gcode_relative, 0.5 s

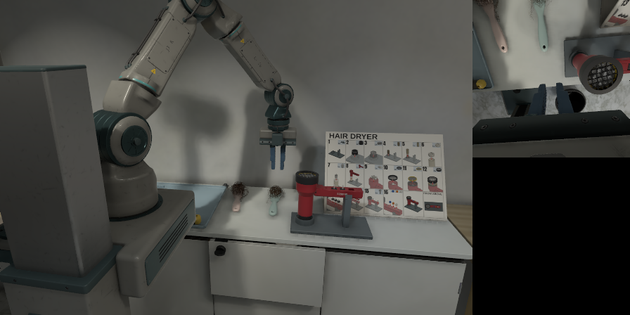R 434 -316 208, 1 -1 -100, 3 -100 1, 16. Base. Camera -568 -400 557, 93 20 -31, 21 -98 -2

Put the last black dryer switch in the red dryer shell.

G91 G1 X-7.9 Y113.3 Z-31.0
